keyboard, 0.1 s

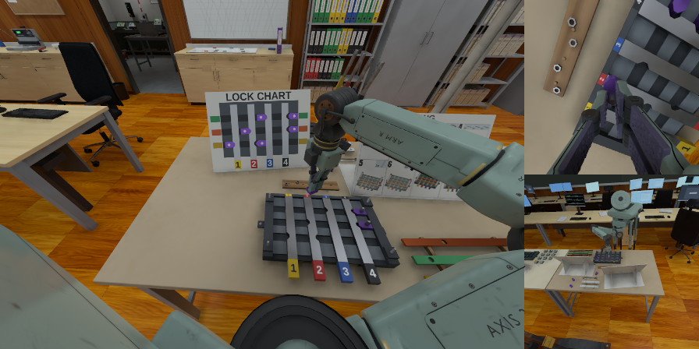R 163 398 383, 1 100 1, 38 1 -92, 9. Base. Camera 514, 0 68 73, 100 0 0

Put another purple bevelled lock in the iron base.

> a10 f7 s22 e7 x9
